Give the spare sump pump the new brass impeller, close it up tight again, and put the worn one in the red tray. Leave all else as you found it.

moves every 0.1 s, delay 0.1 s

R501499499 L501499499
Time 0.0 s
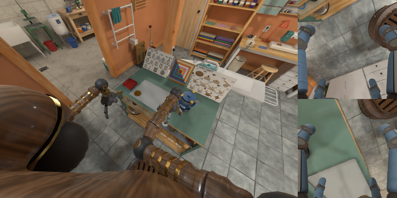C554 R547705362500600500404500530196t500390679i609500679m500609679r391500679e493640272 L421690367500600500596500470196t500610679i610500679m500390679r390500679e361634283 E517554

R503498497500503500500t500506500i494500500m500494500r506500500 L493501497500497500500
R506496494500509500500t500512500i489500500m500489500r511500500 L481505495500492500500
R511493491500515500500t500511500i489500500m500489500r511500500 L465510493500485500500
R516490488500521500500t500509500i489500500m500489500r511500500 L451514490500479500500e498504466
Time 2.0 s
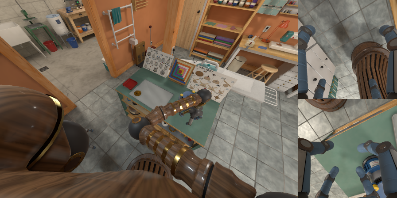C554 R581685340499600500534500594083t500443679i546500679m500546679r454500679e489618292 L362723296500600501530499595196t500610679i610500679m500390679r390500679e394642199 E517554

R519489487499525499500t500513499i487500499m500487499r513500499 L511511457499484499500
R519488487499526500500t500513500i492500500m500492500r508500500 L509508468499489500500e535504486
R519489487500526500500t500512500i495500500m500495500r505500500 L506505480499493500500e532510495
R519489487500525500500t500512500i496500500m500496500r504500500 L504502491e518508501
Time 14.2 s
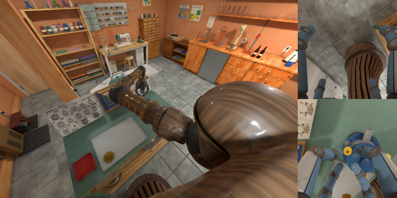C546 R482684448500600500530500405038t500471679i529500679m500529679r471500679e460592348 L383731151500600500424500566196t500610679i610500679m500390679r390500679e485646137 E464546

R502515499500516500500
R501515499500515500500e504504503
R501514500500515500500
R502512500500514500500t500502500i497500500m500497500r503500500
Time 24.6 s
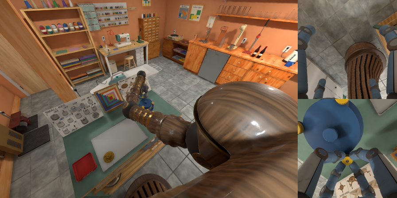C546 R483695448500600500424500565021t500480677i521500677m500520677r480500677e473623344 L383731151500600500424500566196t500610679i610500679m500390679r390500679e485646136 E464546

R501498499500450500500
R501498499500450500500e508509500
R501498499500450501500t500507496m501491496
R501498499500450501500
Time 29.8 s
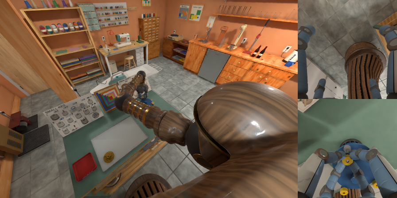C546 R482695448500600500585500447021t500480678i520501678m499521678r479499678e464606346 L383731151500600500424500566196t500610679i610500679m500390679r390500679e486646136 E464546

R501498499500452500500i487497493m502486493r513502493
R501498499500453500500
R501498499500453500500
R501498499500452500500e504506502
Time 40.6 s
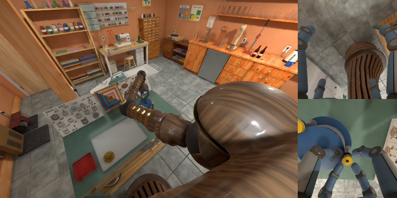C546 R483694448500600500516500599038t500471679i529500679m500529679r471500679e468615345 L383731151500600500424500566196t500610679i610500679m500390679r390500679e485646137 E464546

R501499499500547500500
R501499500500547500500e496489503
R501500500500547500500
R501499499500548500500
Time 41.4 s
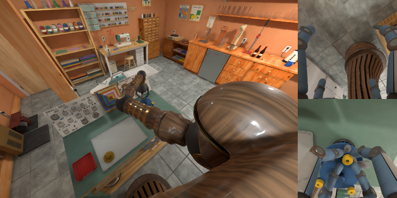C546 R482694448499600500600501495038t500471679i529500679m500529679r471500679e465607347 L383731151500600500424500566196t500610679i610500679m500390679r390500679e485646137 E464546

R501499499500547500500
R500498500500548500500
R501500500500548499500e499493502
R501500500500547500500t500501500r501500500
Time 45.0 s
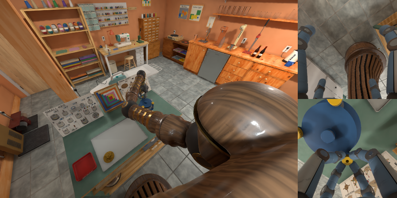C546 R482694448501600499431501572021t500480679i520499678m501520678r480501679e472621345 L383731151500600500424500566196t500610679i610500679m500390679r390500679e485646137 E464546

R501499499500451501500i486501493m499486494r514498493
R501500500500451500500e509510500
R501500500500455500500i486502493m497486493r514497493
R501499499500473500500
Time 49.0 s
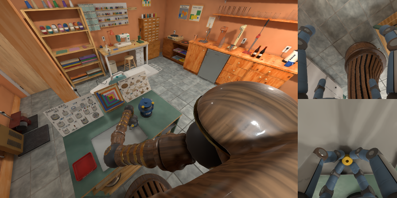C546 R456741385500600499514501599028t500476679i523499678m499524679r476500679e457640287 L383731151500600500424500566196t500610679i610500679m500390679r390500679e486646137 E464546

Rr498500500
Ri501500500
hold
Rr501500500
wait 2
R501488500
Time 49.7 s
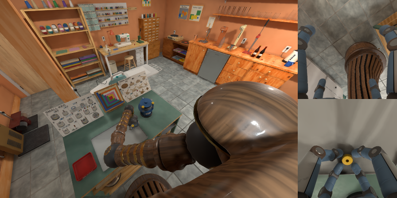C546 R456741385500600499514501599038t500471679i528500679m500529679r471500679e457640287 L383731151500600500424500566196t500610679i610500679m500390679r390500679e486646137 E464546

R501475500500501500500
R504462503500508500500
R508453507500517500500e482476503
R513449512500531500500e477467510
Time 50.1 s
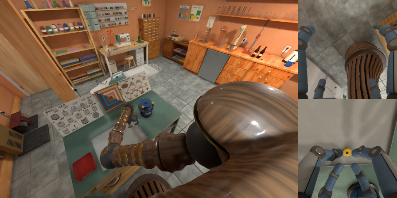C546 R457729386499600500522500598038t500471679i528500679m500529679r471500679e454637285 L383731151500600500424500566196t500610679i610500679m500390679r390500679e486646137 E464546

R516448515500542499500e476462517
R518449516499547499500e478459521
R518449517499549500500e481458523
R519451518500549500500e484459524
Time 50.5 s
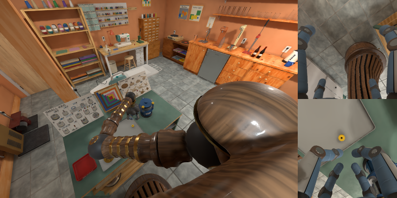C546 R464707393499600500576501565038t500471679i528500679m500529679r471500679e445621291 L383731151500600500424500566196t500610679i610500679m500390679r390500679e486646137 E464546

R520456519500548499500e488462525
R521466519500547499500e493468526
R521477518500548499500
R519485517500548500500
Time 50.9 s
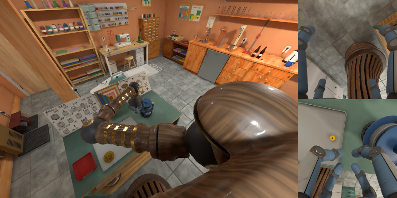C546 R472689401499600500600501497038t500471679i528500679m500529679r471500679e439604303 L383731151500600500424500566196t500610679i610500679m500390679r390500679e486646137 E464546

R517489516500548500500
R517490516500549500500e502480523
R517490516500548500500e503481523
R517491515500542500500e504485520
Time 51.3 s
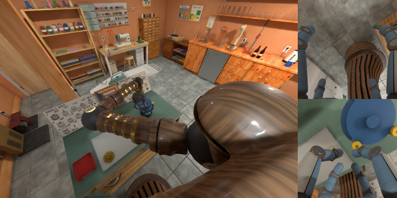C546 R479684408499600500571500430038t500471679i528500679m500529679r471500679e440595313 L383731151500600500424500566196t500610679i610500679m500390679r390500679e486646137 E464546

R514492513500535500500e504489516
R510494509500526500500e503492511
R507496505500517499500
R505498502500509499500
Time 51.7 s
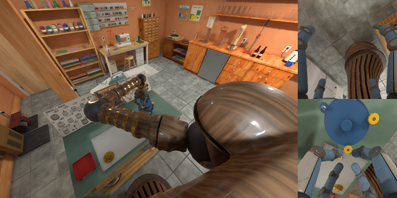C546 R484682413500600500531500405038t500471679i528500679m500529679r471500679e441590320 L383731151500600500424500566196t500610679i610500679m500390679r390500679e485646137 E464546

hold
hold
R502505500501505500500
R502510500500511500500
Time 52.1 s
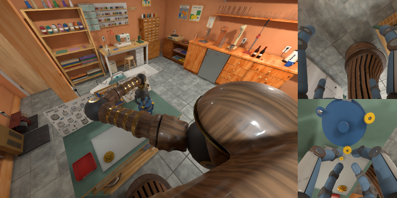C546 R484682414500600500525500403038t500471679i528500679m500529679r471500679e442590321 L383731151500600500424500566196t500610679i610500679m500390679r390500679e486646137 E464546

R501513500500515500500
R501514500500518501500
R501514500500518501500
R502513500500518500500e502502503
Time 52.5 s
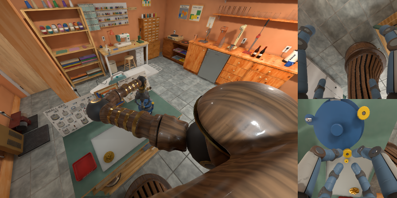C546 R485688414500600500501500400038t500471679i528500679m500529679r471500679e442592322 L383731151500600500424500566196t500610679i610500679m500390679r390500679e486646137 E464546

R501514499500518500500e501501502
R501513499501517500500t500504500i498500500m500497500r503500500e502503503
R501511500501514500500t500509500i492500500m500491500r509500500e502503502
R502508500500510500500t500504499i497500499m500497499r504500499
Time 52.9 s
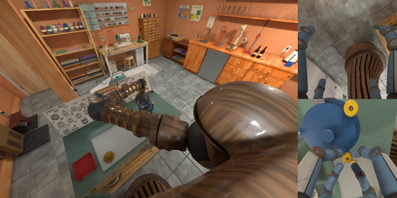C546 R484694413500600500474500403035t500473679i528500679m500527679r472500679e443593323 L383731151500600500424500566196t500610679i610500679m500390679r390500679e486646137 E464546

R502504500500505500500t500506497i491500496m500491496r509500496
Rt500512494i483500492m500483491r517500491
Rt500517491i476500487m500475486r525500486
Rt500517491i477500487
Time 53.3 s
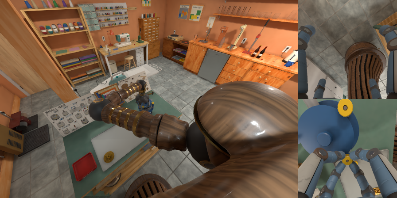C546 R485696414500600500468500405021t500480678i520500677m500520677r480500677e443593323 L383731151500600500424500566196t500610679i610500679m500390679r390500679e485646137 E464546

R501499500500497500500t500516491
R502499500500480500500
R502499499500461500500
R501499499500453500500e501511496
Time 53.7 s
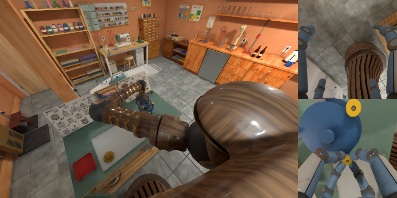C546 R485696414501600500489500401020t500480678i520501677m499520677r480500677e444595323 L383731151500600500424500566196t500610679i610500679m500390679r390500679e485646137 E464546

R501499500500453501500
R501499500500453501500
R501499499500452500500e503513496
R501499499500452500500
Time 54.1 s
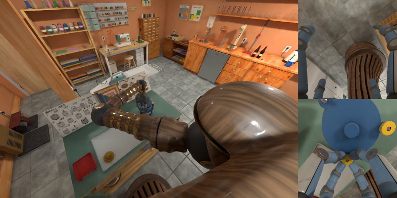C546 R484695414500600500557500418020t500481678i520501677m499520677r480500677e444600321 L383731151500600500424500566196t500610679i610500679m500390679r390500679e485646137 E464546

R502499500500453500500
R502499500500453500500e504515497
R502499499500452500500
R502499500500451501500
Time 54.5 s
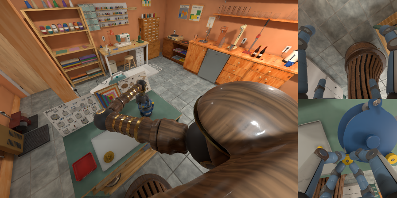C546 R485695414500600500597500477020t500481678i520501677m499520677r480500677e446606319 L383731151500600500425500566196t500610679i610500679m500390679r390500679e485646137 E464546

R501499500499450501500e507516497
R501499500500450500500
R502499499500450500500i478498487m502477486r523501486e507517496
R502499500500450500500
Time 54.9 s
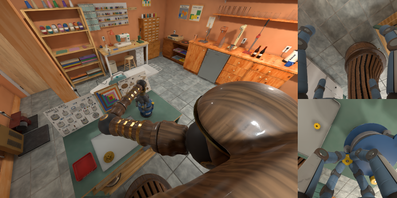C546 R484696414500600500586500551020t500481678i520501677m499520677r480500677e449615317 L383731151500600500424500566196t500610679i610500679m500390679r390500679e485646137 E464546

R501499500500451500500
R501499500500451501500e510519497
R502499500500450501500
R502499500500449500500e512519498
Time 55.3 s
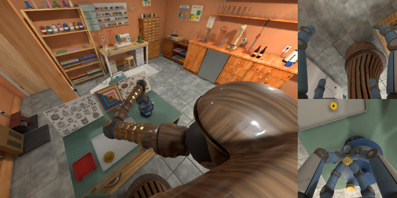C546 R484695414500600500527500596020t500480678i520500677m500520677r480500677e453623315 L383731151500600500424500566196t500610679i610500679m500390679r390500679e485646137 E464546

R501499500500448500500
R501499500500448500500
R501499500500448500500e516521499
R501499500500448500500
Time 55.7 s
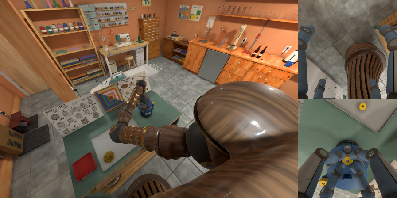C546 R484695414501600500451500587020t500480678i520500677m500520677r480500677e459633313 L383731151500600500424500566196t500610679i610500679m500390679r390500679e485646137 E464546

R501499500500448501500e518519500
R502499500500448501500
R502499500500448500500e519519501
R501499499500448500500
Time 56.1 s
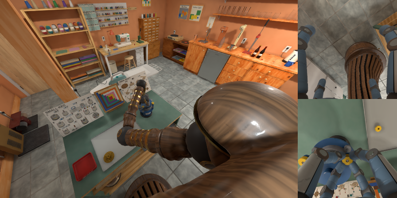C546 R484695414501600500403501525020t500480678i520500677m500520677r480500677e467642313 L383731151500600500424500566196t500610679i610500679m500390679r390500679e485646137 E464546

R501499500500447501500t500515491i478499487m501479487r521501487e521518502
R502499500500445501500t500508496i489500495m500490495r511500495
R502499499500445501500t500499500i499500500m499500500r500500501e522516502
R502499499500475500500i501500500m500501500r499500500
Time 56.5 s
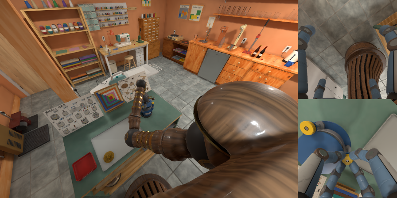C546 R484695414501600500416501446021t500480678i520500677m500520677r480500678e477650313 L383731151500600500424500566196t500610679i610500679m500390679r390500679e485646137 E464546

R501499500500520500500t500499499i502500499m501501499r499500499
R501500500500547501500t500498499i502500499m501502499r499500498e480485499
R501499500500554500500t500497500i503500500m500503500r497500500
R501499499500554500500t500494501i506500501m499505501r494500501e477480499
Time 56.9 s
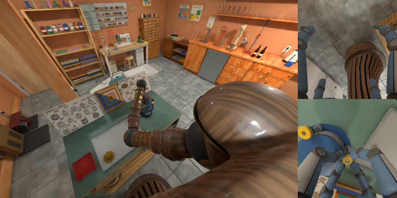C546 R484695414500600500403500475026t500477678i523500677m500523677r478500677e475649313 L383731151500600500424500566196t500610679i610500679m500390679r390500679e485646137 E464546

R501499499500553500500t500495501i507500501m500505501r494500501
R501499500500553499500i504500501r496500501e478479500
R502500500500552499500m500502501
R501499500500552500500e481478502
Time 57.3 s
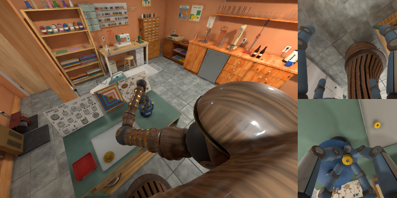C546 R484695414500600500415500553037t500472679i529500678m500528678r472500678e465640313 L383731151500600500425500566196t500610679i610500679m500390679r390500679e485646137 E464546

R501499500500552500500
R501499499500552500500e483477503
R502500499500552499500
R501499500500551499500
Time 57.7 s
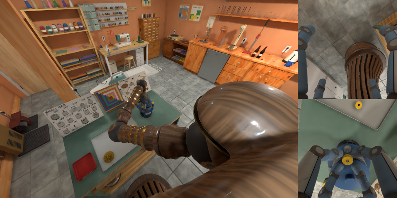C546 R485695414499600500479500598038t500472679i529500678m500529679r472500679e458631314 L383731151500600500424500566196t500610679i610500679m500390679r390500679e485646137 E464546

R501499500500550500500e487478505
R501499500500550500500
R501499500500550500500
R502499500500549500500e490479505
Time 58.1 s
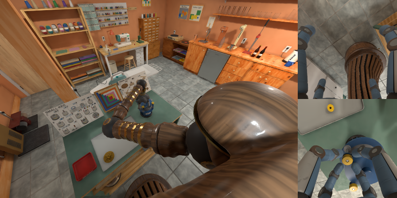C546 R484695414500600500554500584038t500472679i529500678m500529679r472500679e452621315 L383731151500600500424500566196t500610679i610500679m500390679r390500679e485646137 E464546

R502499499500549500500
R501499499500550500500
R501500500500550500500e493481504
R501499500500549500500
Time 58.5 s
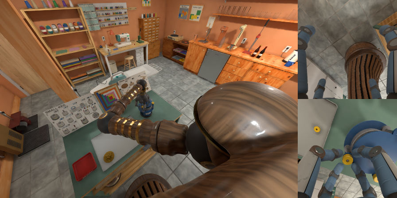C546 R484695414499600500597501524038t500472679i529500678m500529679r472500679e448613317 L383731151500600500424500566196t500610679i610500679m500390679r390500679e486646137 E464546

R502499500500549499500
R502500500500549499500e495483505
R501500500500548500500
R501499499500547500500
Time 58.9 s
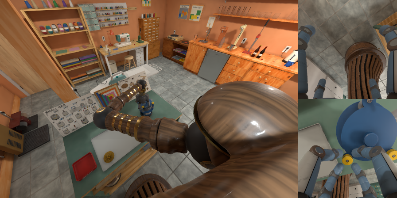C546 R485695414500600500587500451038t500472679i529500678m500529679r472500679e446605320 L383731151500600500424500566196t500610679i610500679m500390679r390500679e486646137 E464546

R502499499500547500500e497486504
R502499500500547500500
R501499500500547500500
R501500500500547499500t500505500i495500500m500494500r505500500e498486505
